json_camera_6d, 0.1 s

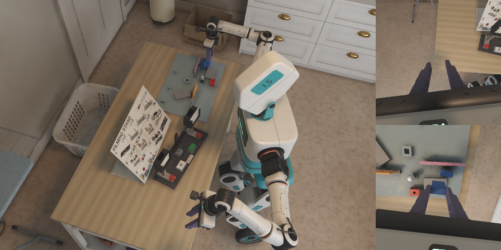R 131 -414 2254, -2 55 83, 38 -77 52, 42. L 7 369 1440, -45 47 76, 10 -82 56, 39. Base. Camera 1780, 2 -56 -83
{"right": {"position": [0.131, -0.414, 2.254], "rotation": [-0.924, -0.328, 0.199, 0.383, -0.766, 0.517], "gripper": 0.042}, "left": {"position": [0.007, 0.369, 1.440], "rotation": [-0.889, -0.332, -0.317, 0.105, -0.819, 0.564], "gripper": 0.039}, "base": [0.000, 0.000, 0.000]}

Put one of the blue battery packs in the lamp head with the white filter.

{"right": {"position": [0.102, -0.383, 2.208], "rotation": [-0.919, -0.335, 0.208, 0.394, -0.760, 0.517], "gripper": 0.032}, "left": {"position": [0.007, 0.368, 1.440], "rotation": [-0.889, -0.332, -0.317, 0.105, -0.820, 0.563], "gripper": 0.039}, "base": [0.000, 0.000, 0.000]}
